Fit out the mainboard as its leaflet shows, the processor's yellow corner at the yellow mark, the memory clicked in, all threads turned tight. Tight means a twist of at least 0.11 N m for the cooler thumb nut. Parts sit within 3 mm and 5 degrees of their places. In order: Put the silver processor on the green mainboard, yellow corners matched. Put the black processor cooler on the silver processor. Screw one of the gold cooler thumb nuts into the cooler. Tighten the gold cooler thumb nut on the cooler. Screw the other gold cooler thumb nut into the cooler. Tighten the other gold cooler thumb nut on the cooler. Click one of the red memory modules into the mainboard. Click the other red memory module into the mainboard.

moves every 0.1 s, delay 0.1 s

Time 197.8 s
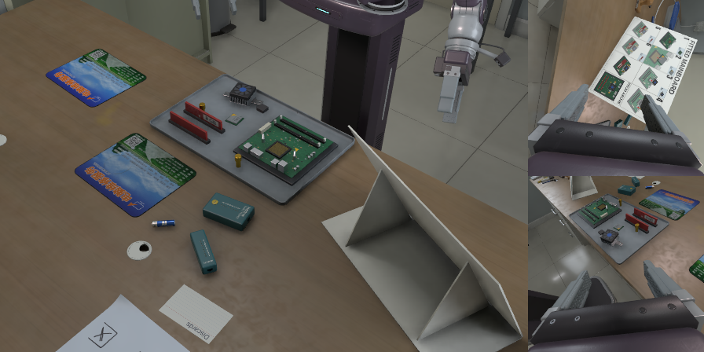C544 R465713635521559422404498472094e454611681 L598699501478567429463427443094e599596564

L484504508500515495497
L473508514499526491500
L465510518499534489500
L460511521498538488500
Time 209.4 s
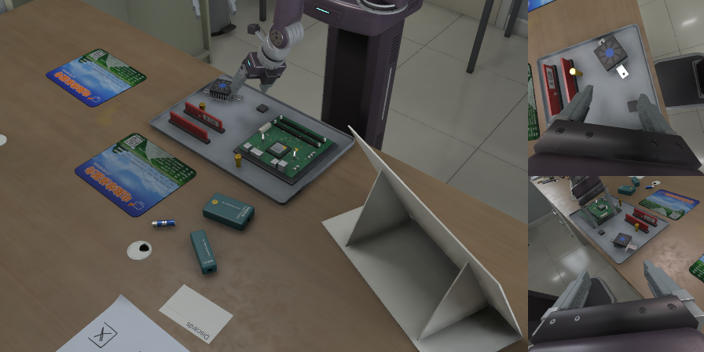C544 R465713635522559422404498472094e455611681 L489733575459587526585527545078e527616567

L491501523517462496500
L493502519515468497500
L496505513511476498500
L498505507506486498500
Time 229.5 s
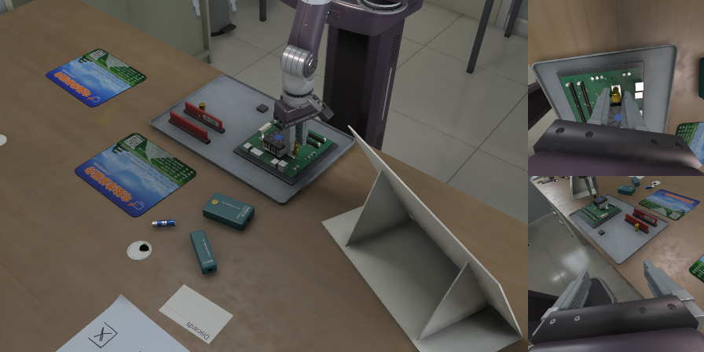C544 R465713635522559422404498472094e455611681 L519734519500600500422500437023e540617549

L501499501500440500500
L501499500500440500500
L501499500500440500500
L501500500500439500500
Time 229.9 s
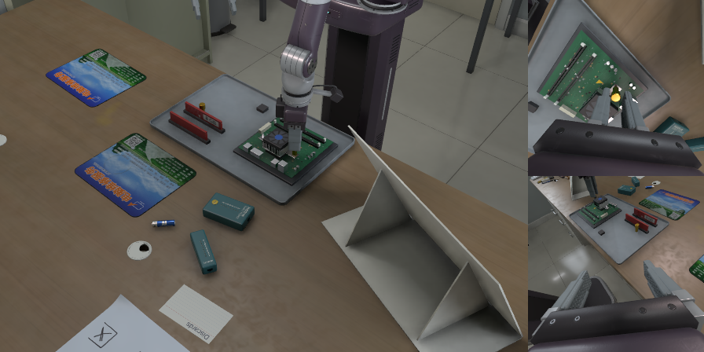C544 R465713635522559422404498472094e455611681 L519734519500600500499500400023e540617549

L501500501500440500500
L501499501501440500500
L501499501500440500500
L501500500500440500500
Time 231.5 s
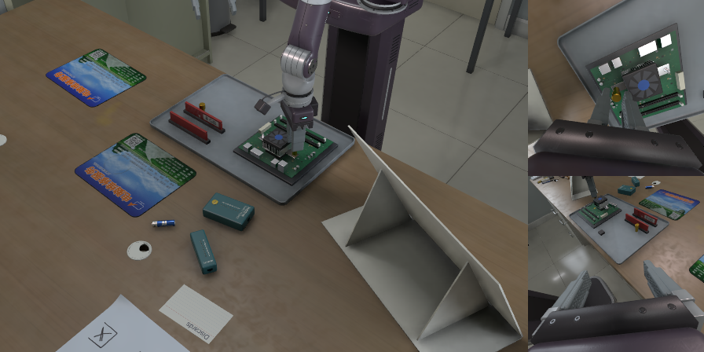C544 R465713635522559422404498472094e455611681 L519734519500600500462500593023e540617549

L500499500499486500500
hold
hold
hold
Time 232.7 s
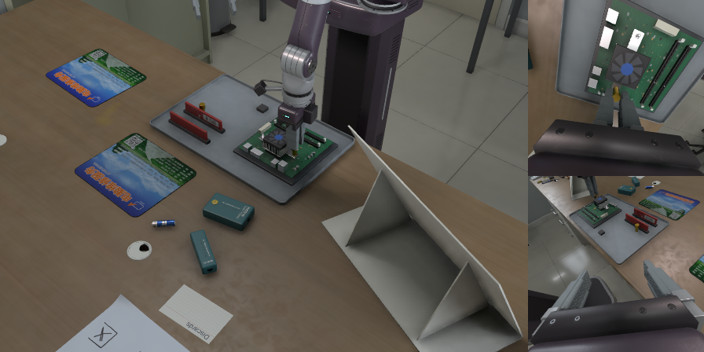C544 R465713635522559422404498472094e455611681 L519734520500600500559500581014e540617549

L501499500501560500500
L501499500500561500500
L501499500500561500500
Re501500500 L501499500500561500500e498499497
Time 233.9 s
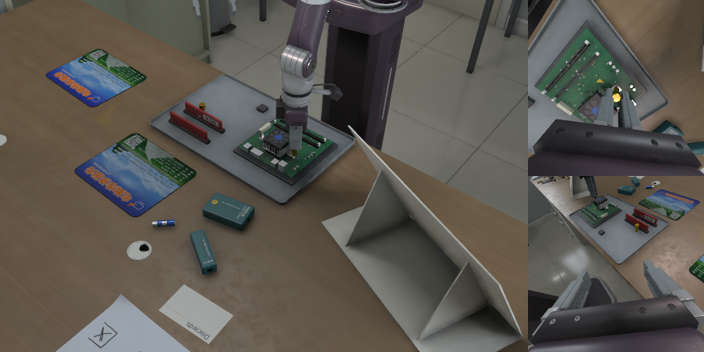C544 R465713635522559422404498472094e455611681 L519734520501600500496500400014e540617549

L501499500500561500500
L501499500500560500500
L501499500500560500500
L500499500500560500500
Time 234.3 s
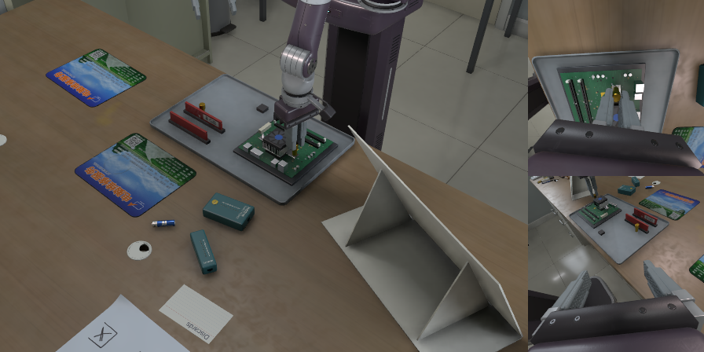C544 R465713635522559422404498472094e455611681 L519734520500600500420500440014e540617549

L500499500500560500500
L500499500500557500500
L501499500500536500500
L501499500500514500500
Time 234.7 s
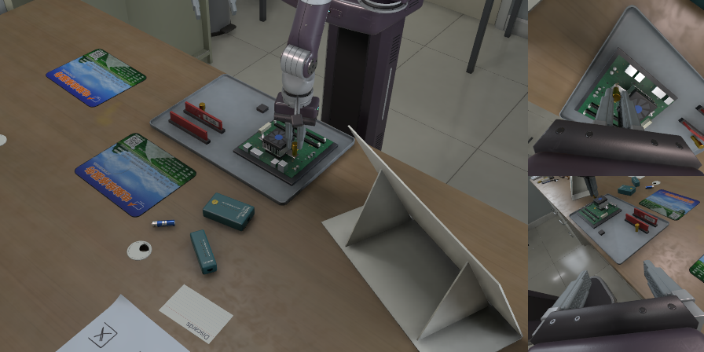C544 R465713635522559422404498472094e455611681 L519734520500600500404500529014e540617549

hold
hold
L500499500500500500510
L500499500500500500509
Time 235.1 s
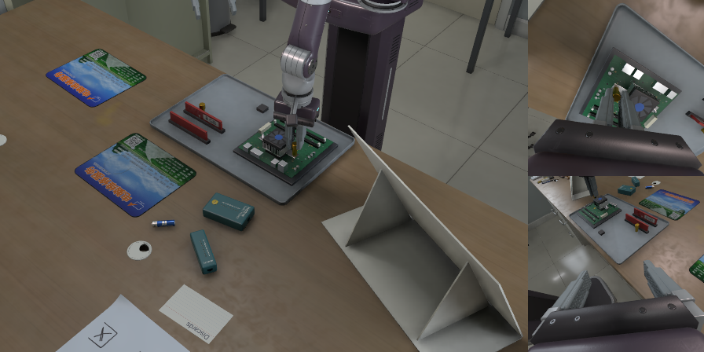C544 R465713635522559422404498472094e455611681 L519734520500600500406500534016e540617549

L501499500
hold
L501499501500495500500
L501499501500475500500
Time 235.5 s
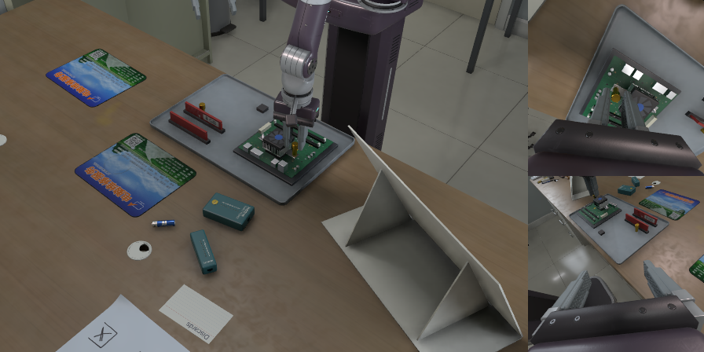C544 R465713635522559422404498472094e455611681 L519734519500600500406500534023e540617549

L501499501500453500500
L501499500500443500500
L501500500500440500500
L501500500500439500500
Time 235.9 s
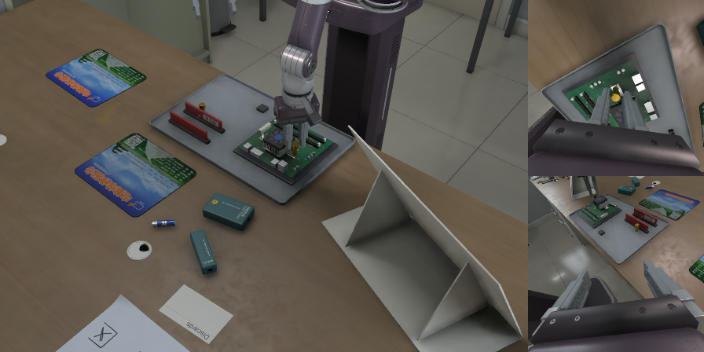C544 R465713635522559422404498472094e455611681 L519734519500600500405500468023e540617549

L501499501500440500500
L501499501500440500500
L501499501500439500500
L501500500500440500500
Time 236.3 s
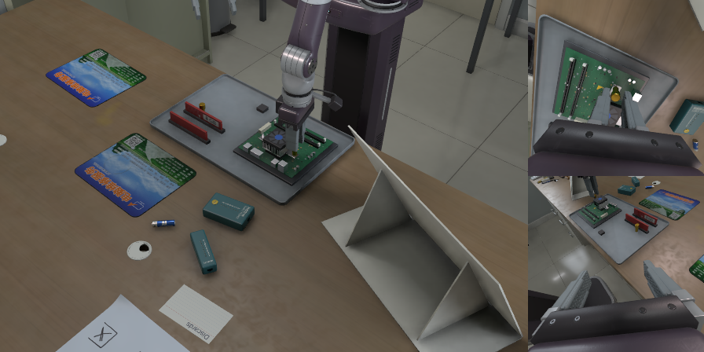C544 R465713635522559422404498472094e455611681 L519734519500600500465500406023e540617549

L501500500500440500500
L501499501500440500500
L500499501500439500500
L500499500500440500500
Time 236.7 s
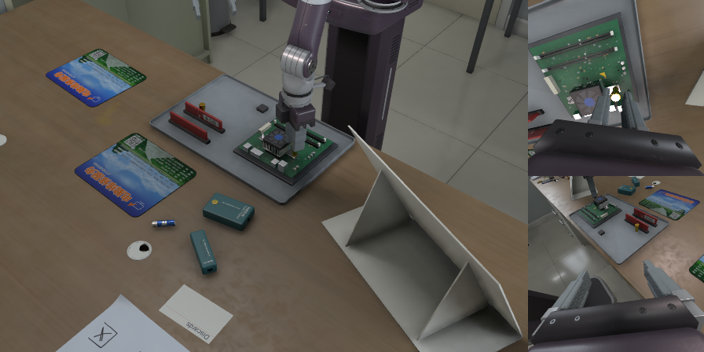C544 R465713635522559422404498472094e455611681 L519734519500600500551500414023e540617549

L501499500500440500500
L501499500500440500500
L501499501500439500500
L501500501500440501500
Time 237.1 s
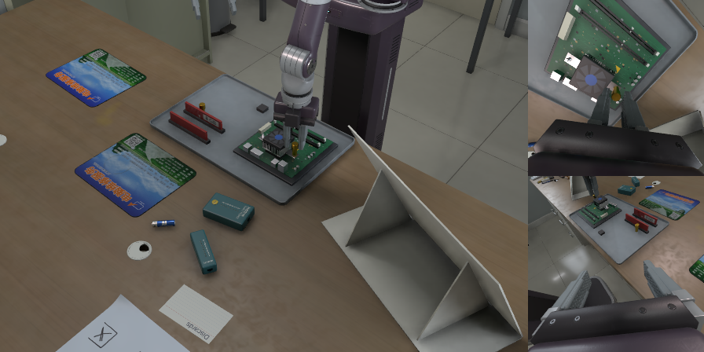C544 R465713635522559422404498472094e455611681 L519734519501600500599500484023e540618549

L501499500500439501500
L501499500500440500500
L500499500500440500500
L500500501500440500500
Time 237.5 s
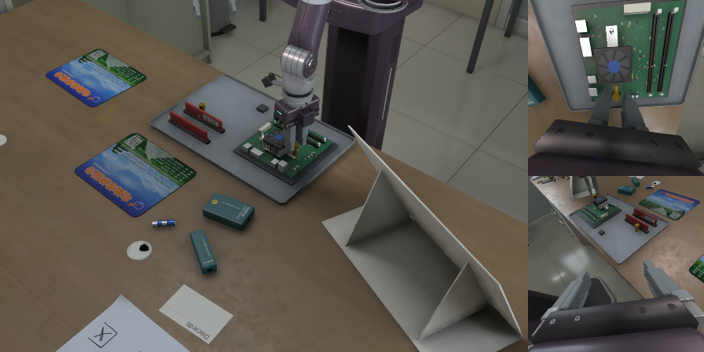C544 R465713635522559422404498472094e455611681 L519734519500600500575500567023e540618549

L501500501500439500500
L501499501500440500500
L501499500499440500500
L501499500499440500500
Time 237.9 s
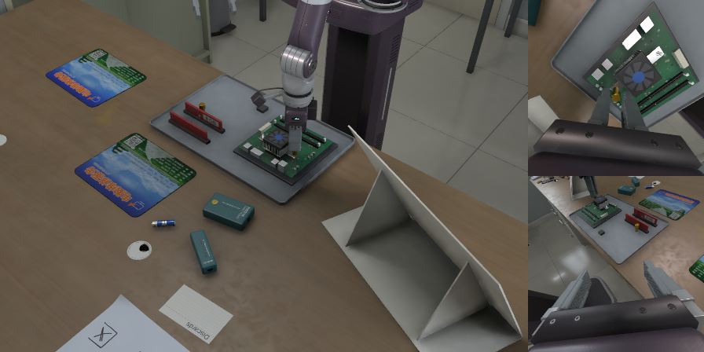C544 R465713635522559422404498472094e455611681 L519734519500600500495500600023e540618549

L501499500500444500484
L501499500500464500500
L501499500500486500500
hold
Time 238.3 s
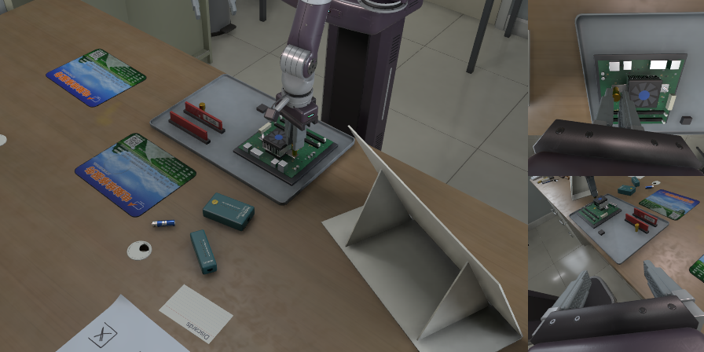C544 R465713635522559422404498472094e455611681 L519734520500600500436500577014e540618549

hold
hold
L501500500499525500500
L501500500500550500500
L501500500500560500500
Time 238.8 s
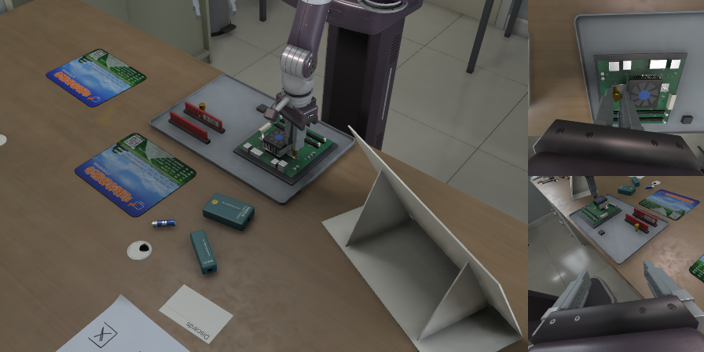C544 R465713635522559422404498472094e455611681 L519734520500600500438500579014e540618549

L501500500500560500500
L501500500500560501500
L501499500500561501500
L501500500500561500500
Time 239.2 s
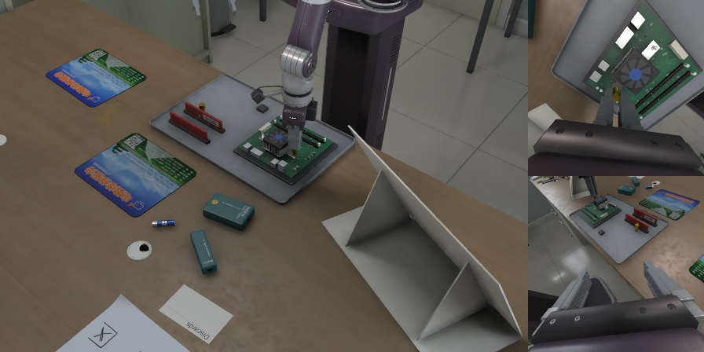C544 R465713635522559422404498472094e455611681 L519734520500600500519500598014e540618549

L501500500500560500500
L501500499500561500500
L501499499500560500500
L501499499500560500500
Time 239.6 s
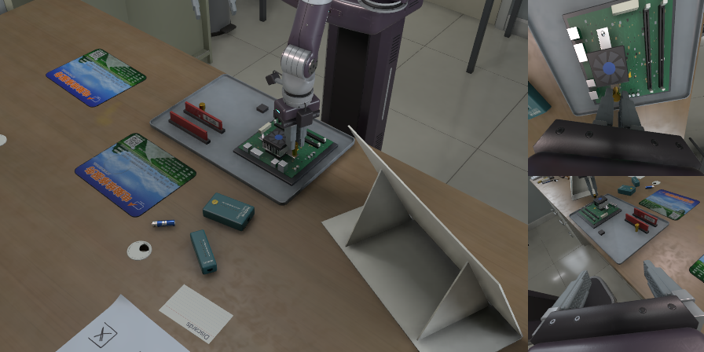C544 R465713635522559422404498472094e455611681 L519734520500600501588500547014e541618549

L501500499500561500500
L501499499499561500500
L501499499499561500500
L500499499500560500500
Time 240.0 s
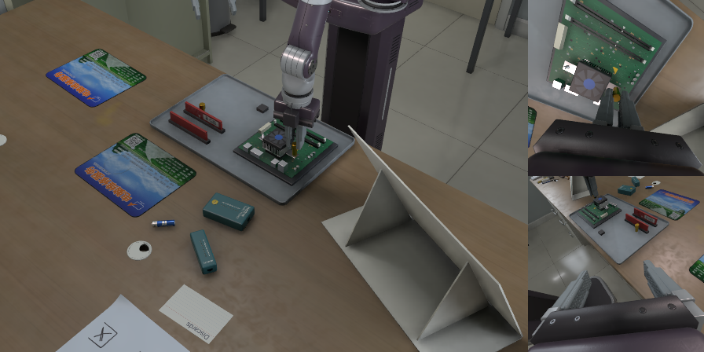C544 R465713635522559422404498472094e455611681 L519734520500600501592500461014e541618549

L500499499500560500500
L500499499499560500500
L500499500499560501500
L500499500500561501500
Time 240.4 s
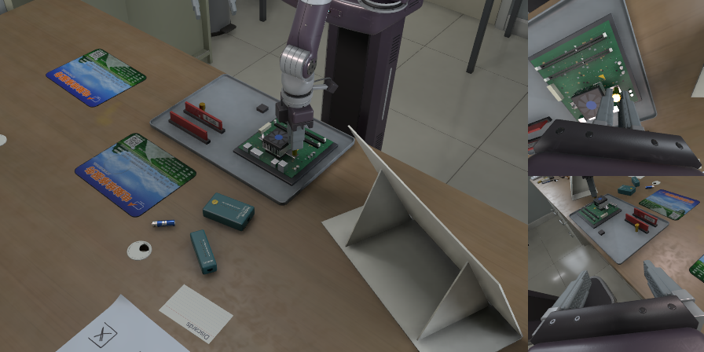C544 R465713635522559422404498472094e455611681 L519734520501600501518500402014e540618550

L500499500500560500500
L500499500500561500500
L500499500500560500500
L500499500500561501500
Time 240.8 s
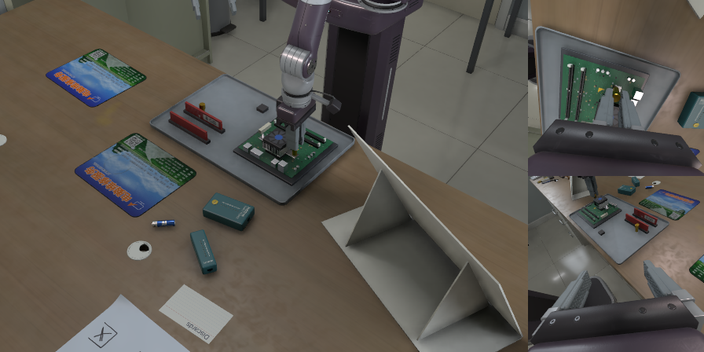C544 R465713635522559422404498472094e455611681 L519734519501600500436501424014e540618550

L500499500500561501500
L500499500500560501500
L501499500500556500500
L501499500499535501500
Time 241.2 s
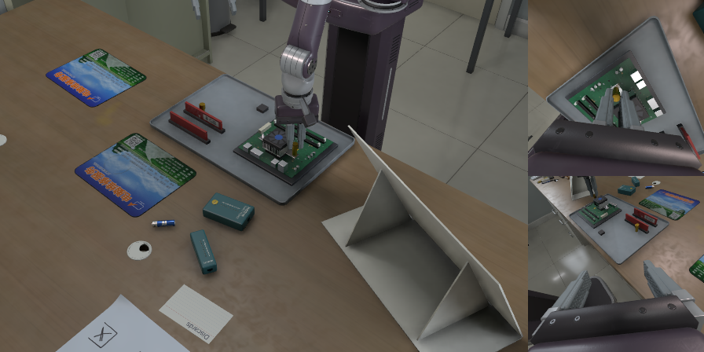C544 R465713635522559422404498472094e455611681 L519734519500600500400500502014e541618550

L501499500499513501500
L501499500500502500500
hold
hold
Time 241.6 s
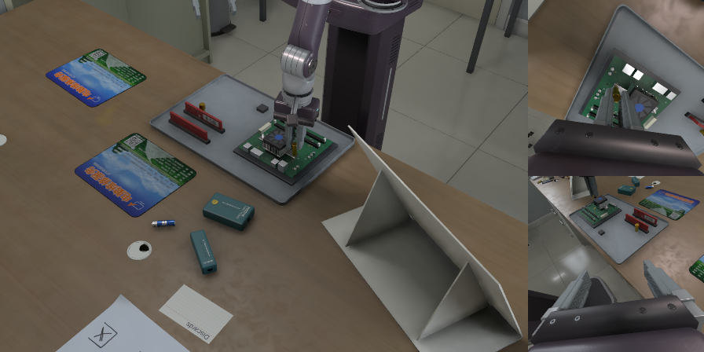C544 R465713635522559422404498472094e455611681 L519734519500600500406500533014e541618550

L501499500500500500510
L501499500500500500509
hold
L501499501
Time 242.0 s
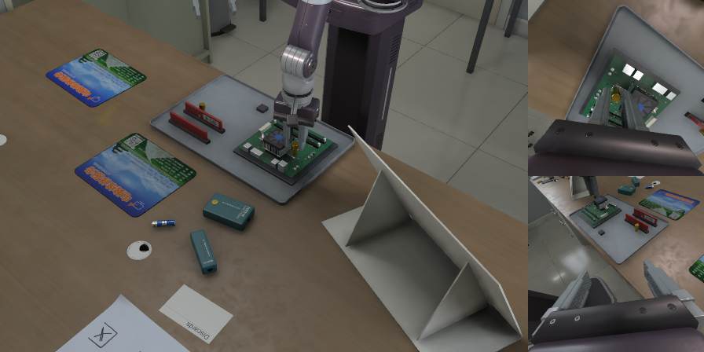C544 R465713635522559422404498472094e455611681 L519734519500600500406500533023e541618550

L501499501500496500500
L501499501500476500500
L501499500500453500500
L500499500500441500500
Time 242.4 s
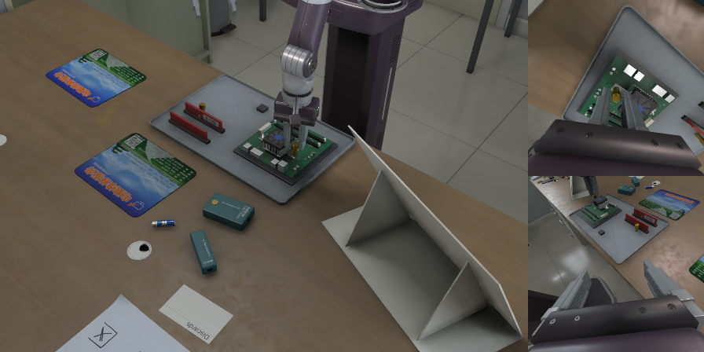C544 R465713635522559422404498472094e455611681 L519734519500600500402500520023e541618550

L501500501500439500500
L501500501500440500500
L501499500500440500500
L501499500500440500500
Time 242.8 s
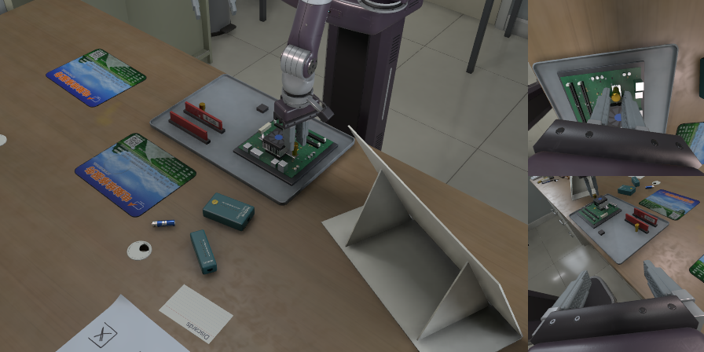C544 R465713635522559422404498472094e455611681 L519734519500600500422500438023e541618550

L501499501500439500500
L501499501500440500500
L501499501500439500500
L500500500500440500500
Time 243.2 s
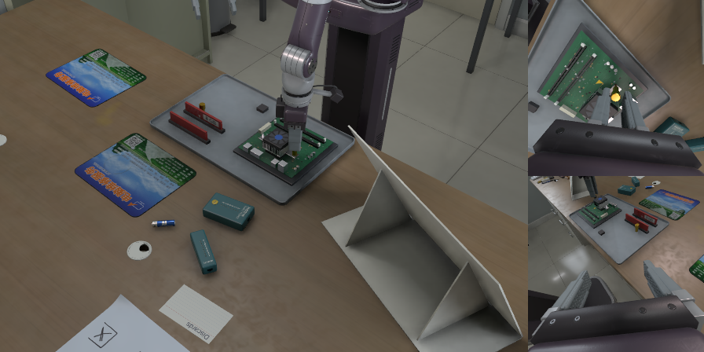C544 R465713635522559422404498472094e455611681 L519734520500600500499500400023e541618550

L500500500500439500500
L501499500500439500500
L501499500500440500500
L501499501500440500500
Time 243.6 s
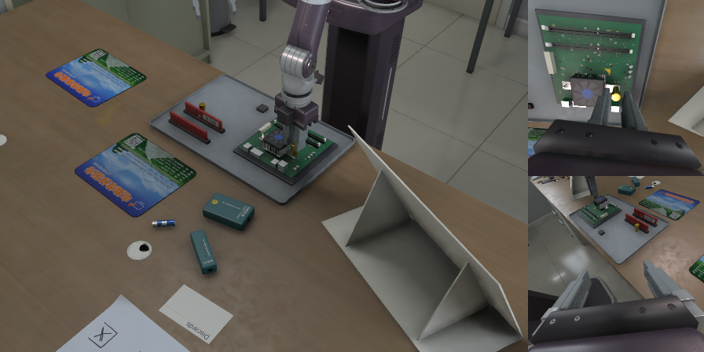C544 R465713635522559422404498472094e455611681 L519734519500600500577500436023e541618550

L501499501500439500500
L501499500500440501500
L500500500500440501500
L500500500500440500500
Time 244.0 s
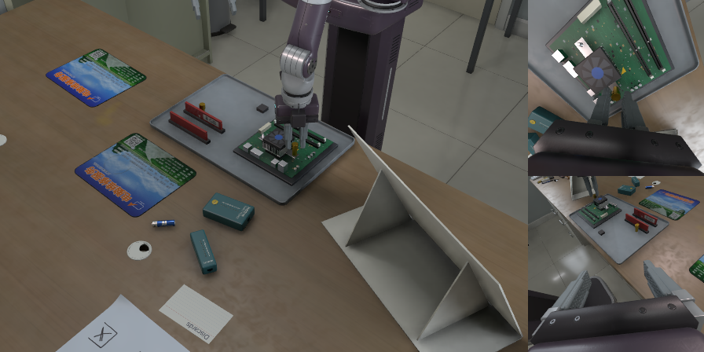C544 R465713635522559422404498472094e455611681 L519734519500600501598500519023e541618550

L501499500500440500500
L501499500500440500500
L501499501500440500500
L501499501499439500500
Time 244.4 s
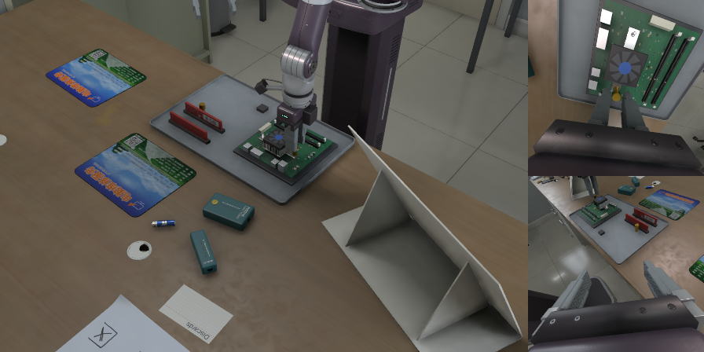C544 R465713635522559422404498472094e455611681 L519734519500600501548499588023e541618550

L501499500499439500500
L500499500500440500500
L500499500500444500484
L501499500500464500500
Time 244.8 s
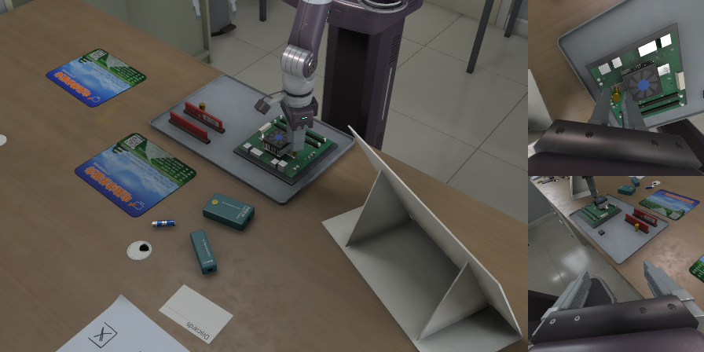C544 R465713635522559422404498472094e455611681 L519734519500600500462500593023e541618550

L501499501500486500500
hold
hold
hold
